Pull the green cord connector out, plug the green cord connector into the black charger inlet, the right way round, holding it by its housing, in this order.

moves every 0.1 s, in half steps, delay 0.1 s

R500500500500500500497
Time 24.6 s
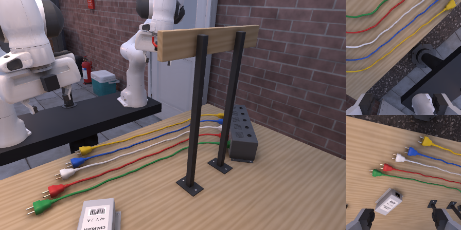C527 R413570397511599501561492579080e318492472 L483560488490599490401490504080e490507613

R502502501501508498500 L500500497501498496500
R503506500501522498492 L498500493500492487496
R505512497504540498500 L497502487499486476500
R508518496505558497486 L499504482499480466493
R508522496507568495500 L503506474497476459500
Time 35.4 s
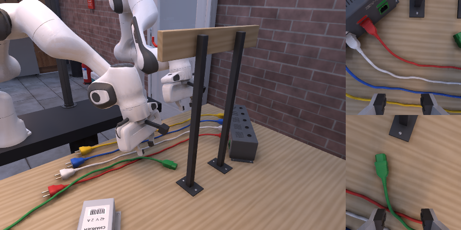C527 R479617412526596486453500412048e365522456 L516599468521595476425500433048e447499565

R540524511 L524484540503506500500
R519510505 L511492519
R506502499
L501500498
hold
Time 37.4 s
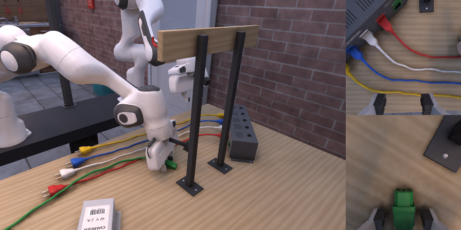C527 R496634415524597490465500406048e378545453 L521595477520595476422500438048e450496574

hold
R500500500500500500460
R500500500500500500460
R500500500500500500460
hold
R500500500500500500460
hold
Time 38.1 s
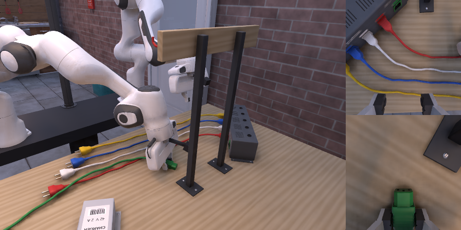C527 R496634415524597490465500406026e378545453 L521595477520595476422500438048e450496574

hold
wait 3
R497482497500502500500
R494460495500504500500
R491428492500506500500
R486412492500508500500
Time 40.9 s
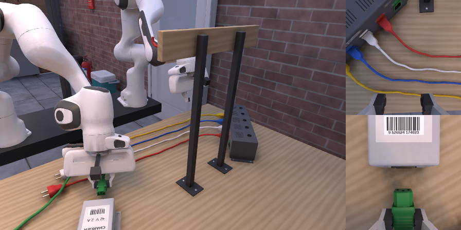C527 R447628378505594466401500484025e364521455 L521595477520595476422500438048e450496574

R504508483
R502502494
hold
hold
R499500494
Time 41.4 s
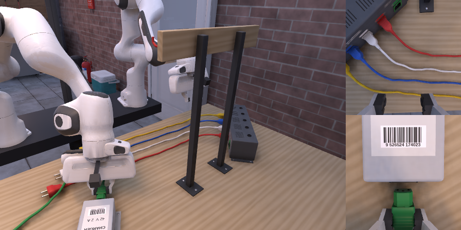C527 R448629375505594466401500484025e365524453 L521595477520595476422500438048e450496574

R500500487
R501502483503500500500
R501500486
R501500486
R501502486
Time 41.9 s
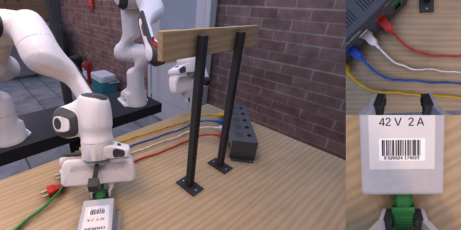C527 R448630372505594468401500484025e365525451 L521595477520595476422500438048e450496574

R499500489
hold
hold
R499500489
R499500482
R497500475
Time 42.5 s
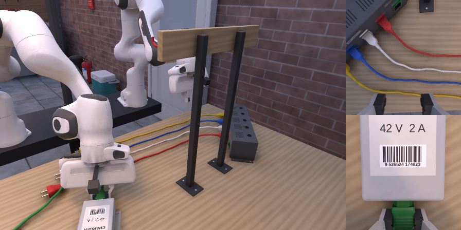C527 R448630369505595468401500484025e365526450 L521595477520595476422500438048e450496574

R497500475
R497500472497502500500
R495500471
hold
hold
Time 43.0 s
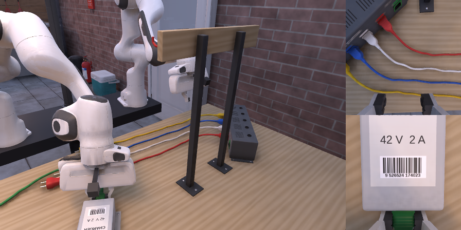C527 R449630368505595468401500484026e366527449 L521595477520595476422500438048e450496574

hold
R497500487
R500500497498500499500
R503500503
R504500508
R504500508500498500500
hold
hold
R502500504 L500500500
R502500501500500500523
R500500500
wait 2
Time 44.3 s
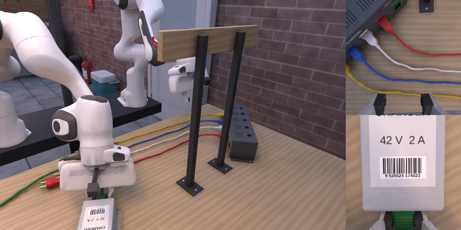C527 R449630368505594467401500484025e366527449 L521595477520595476422500438048e450496574

hold
hold
R500498500
R499484504
R498468509
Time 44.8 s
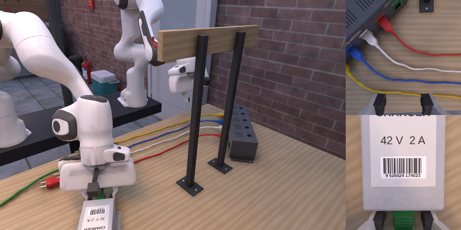C527 R449629368505594467401500484048e366527449 L521595477520595476422500438048e450496574

R498444519
R497430529
R496418540
R492418548
R491422546
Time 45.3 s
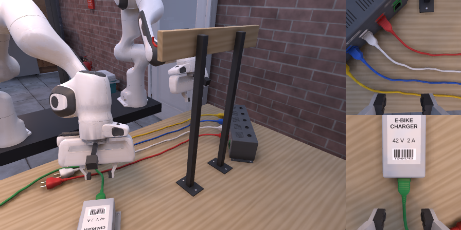C527 R448612375506594467401500484048e360517455 L521595477520595476422500438048e450496574

R492430545
R494448536
R496464525
R498484512
hold
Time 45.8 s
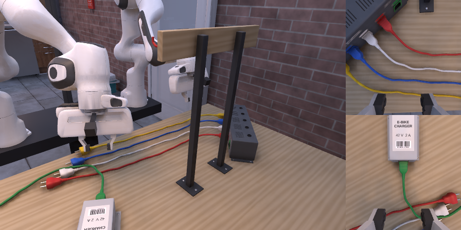C527 R446597385506594467401500484048e351507462 L521595477520595476422500438048e450496574

hold
R501500498
hold
hold
hold
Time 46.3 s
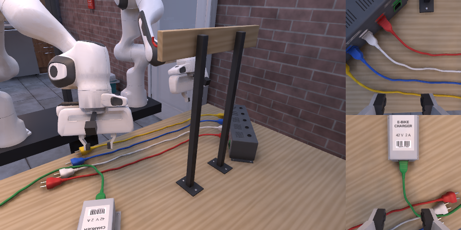C527 R446597385505594467401500484048e351507462 L521595477520595476422500438048e450496574

hold
hold
hold
hold
hold
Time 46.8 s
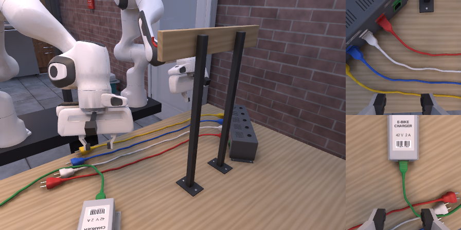C527 R446597385505594467401500484048e351507462 L521595477520595476422500438048e450496574

hold
hold
hold
hold
hold
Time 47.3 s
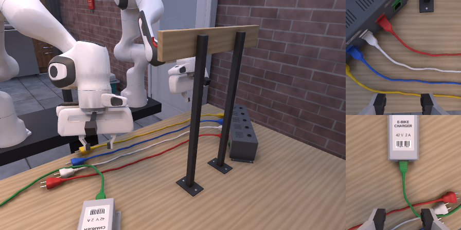C527 R446597385505594467401500484048e351507462 L521595477520595476422500438048e450496574

done
